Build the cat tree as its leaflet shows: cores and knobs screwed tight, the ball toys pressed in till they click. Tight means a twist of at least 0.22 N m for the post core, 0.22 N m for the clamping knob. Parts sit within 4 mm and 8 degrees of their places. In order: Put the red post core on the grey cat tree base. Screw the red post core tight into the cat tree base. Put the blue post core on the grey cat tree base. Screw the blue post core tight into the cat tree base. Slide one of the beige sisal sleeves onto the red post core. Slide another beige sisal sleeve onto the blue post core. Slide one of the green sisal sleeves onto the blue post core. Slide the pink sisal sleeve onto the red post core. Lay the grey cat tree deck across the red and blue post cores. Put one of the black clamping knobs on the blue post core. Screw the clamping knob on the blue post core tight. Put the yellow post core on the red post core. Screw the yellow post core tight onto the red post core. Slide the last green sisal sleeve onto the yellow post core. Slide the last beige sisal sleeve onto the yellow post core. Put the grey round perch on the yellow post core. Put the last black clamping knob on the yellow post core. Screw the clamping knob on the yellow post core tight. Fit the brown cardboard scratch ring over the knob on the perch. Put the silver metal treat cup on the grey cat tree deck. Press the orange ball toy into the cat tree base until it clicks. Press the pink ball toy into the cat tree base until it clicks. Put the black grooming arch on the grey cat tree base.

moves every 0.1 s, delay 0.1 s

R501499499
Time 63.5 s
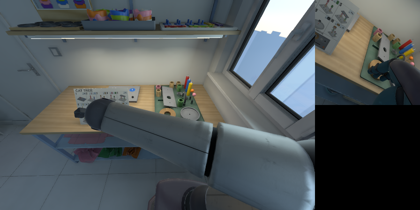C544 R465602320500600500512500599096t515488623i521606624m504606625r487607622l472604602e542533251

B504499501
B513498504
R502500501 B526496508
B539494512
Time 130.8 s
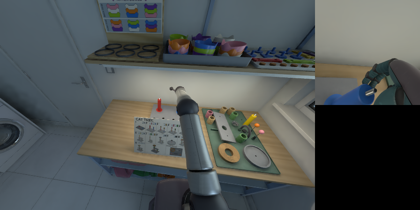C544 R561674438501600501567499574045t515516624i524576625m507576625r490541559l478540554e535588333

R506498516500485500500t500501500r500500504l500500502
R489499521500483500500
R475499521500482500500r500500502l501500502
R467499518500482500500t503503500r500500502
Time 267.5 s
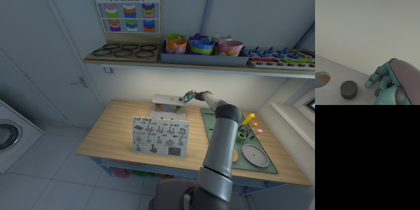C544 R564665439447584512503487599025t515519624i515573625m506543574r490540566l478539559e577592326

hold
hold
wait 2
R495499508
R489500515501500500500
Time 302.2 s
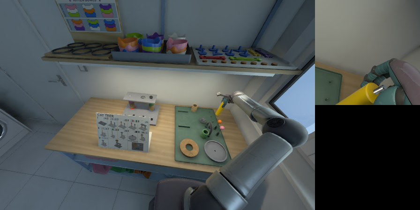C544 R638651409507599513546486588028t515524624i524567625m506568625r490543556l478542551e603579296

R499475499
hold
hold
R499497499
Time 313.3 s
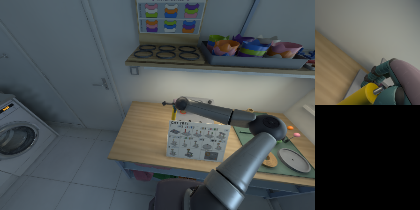C544 R532651394501599513507487599028t515524624i524567625m506568625r490543556l478542551e600585305

hold
hold
R498496508
R497491518
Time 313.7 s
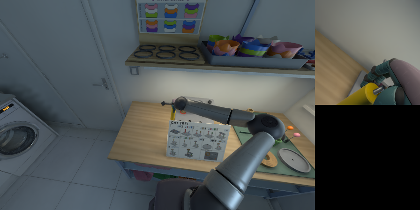C544 R531651394500599513506487599028t515524624i524567625m506568625r490543556l478542551e600585305

R497485535
R500479547e481506523
R506474558e479509525
R513470564e478511526
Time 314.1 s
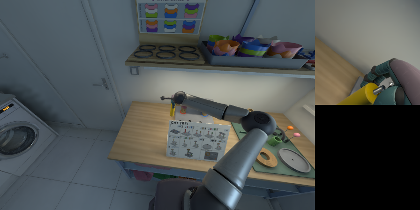C544 R531646407501599513506487599028t515524624i524567625m506568625r490543556l478542551e595586311

R519469566e476513527
R524469566e475515527
R532473564
R541478561500502500500
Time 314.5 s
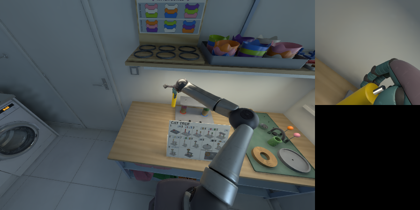C544 R538637428500599512506488599028t515524624i524567625m506568625r490543556l478542551e587591319

R551485555500503500500
R558491548500504500500
R561496535500504500500
R560498523500503500500
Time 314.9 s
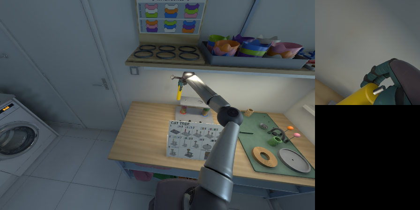C544 R554634444501599511510489599028t515524624i524567625m506568625r490543556l478542551e580596326

R552498510500503500500
R540498501
R525498497
R513498497
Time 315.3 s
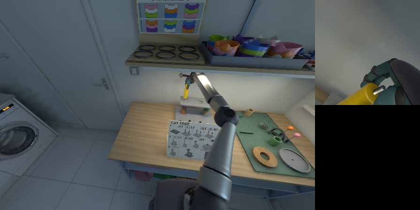C544 R568633447501599511512489599028t515524624i524567625m506568625r490543556l478542551e581599326

hold
hold
hold
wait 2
R498500492t503526492m500488496
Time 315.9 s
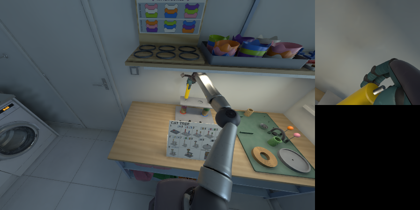C544 R569633447501599511512489599028t515524624i524567625m506568625r490543556l478542551e581599326

R497501487
R496501482499500500500
R496501481
R497501486
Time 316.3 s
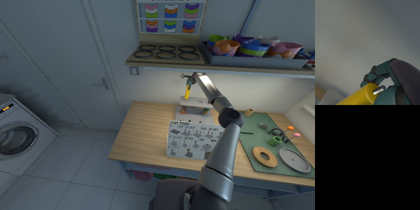C544 R568634443501599511512489599028t515524624i524567625m506568625r490543556l478542551e585597323

R498501491
Rt503525492
hold
hold
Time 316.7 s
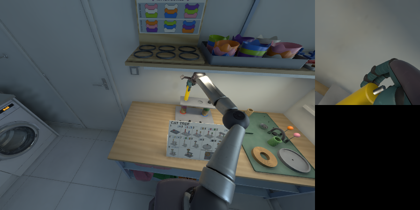C544 R568634441501599510512490599029t516524624i524567625m506568625r490543556l478542551e587597322

hold
R499499498500500499500
R499499498501500498500
hold
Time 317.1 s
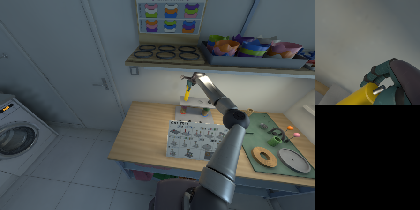C544 R567635440502599510512490599028t516524624i524567625m506568625r490543556l478542551e587596322

R500499499
R501501499
R500503499
R500504499
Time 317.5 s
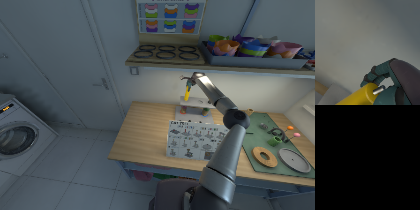C544 R567635441503599511512489599028t516524624i524567625m506568625r490543556l478542551e587596321

R500504499
R500503499
hold
R500500498
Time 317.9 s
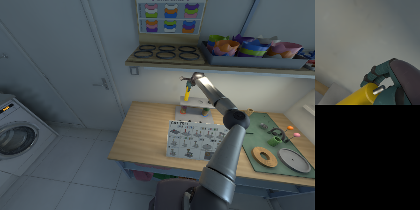C544 R567636441503599511512489599028t516524624i524567625m506568625r490543556l478542551e588597321

hold
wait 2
R500500499
R500501499500501500500
R500501498502509500500
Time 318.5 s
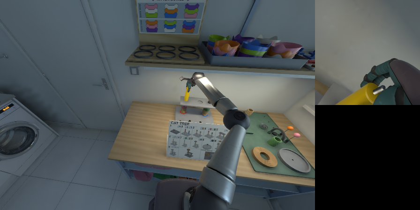C544 R567636441503599511512489599028t516524624i524567625m506568625r490543556l478542551e588597321

R501501498503520501500
R500500498503533500500
R499500499502544500500e465489516
R499500499501548500500
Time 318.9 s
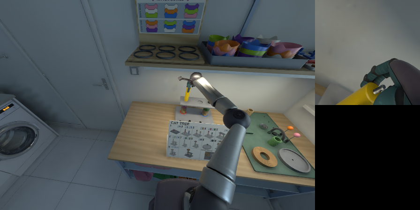C544 R568637441504599512533487593028t516525624i524567625m506568625r490543556l478542551e583593323

R499500499501547499500t501519495i498491498m500491497
R499500499501538499500t500506499i499497499m500497499
R499500499500527499500t500499500i500501500m500501500
R500499498t501497500i500503500m500503500
